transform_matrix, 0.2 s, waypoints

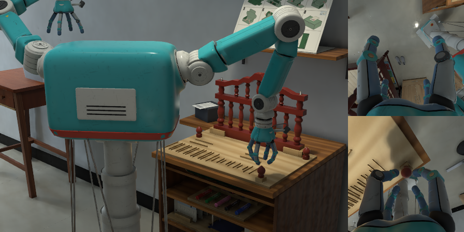R 84 -507 95, 0 0 -100, -87 50 0, 42, tips 0 -28 123, 28 0 123, 0 28 123, -28 0 123. L 439 312 505, 0 0 -100, 0 -100 0, 126, tips 0 73 123, 73 0 123, 0 -73 123, -73 0 123. Base. Camera -1501 -368 746, 95 11 -30, 11 -99 -1
right matrix: -0.499 -0.867 -0.002 0.084 -0.867 0.499 -0.002 -0.507 0.003 0.000 -1.000 0.095; gripper: 0.042; thumb: 0.000 -0.028 0.123; index: 0.028 0.000 0.123; middle: 0.000 0.028 0.123; ring: -0.028 0.000 0.123
left matrix: 1.000 -0.001 -0.002 0.439 -0.001 -1.000 -0.001 0.312 -0.002 0.001 -1.000 0.505; gripper: 0.126; thumb: 0.000 0.073 0.123; index: 0.073 0.000 0.123; middle: 0.000 -0.073 0.123; ring: -0.073 0.000 0.123
base: 0.000 0.000 0.000

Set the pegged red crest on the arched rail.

right matrix: -0.499 -0.867 -0.002 0.083 -0.867 0.499 -0.002 -0.508 0.003 0.000 -1.000 0.080
